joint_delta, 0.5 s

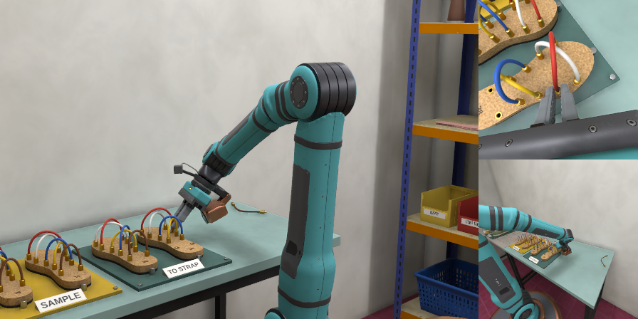R joints 11 -11 132 43 62 72, 516 53 59, 17 59 -79, 97 -26 2, 10. Camera -980 1003 627, 77 -61 -21, -62 -79 1

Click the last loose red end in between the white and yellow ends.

R496508508502486493490
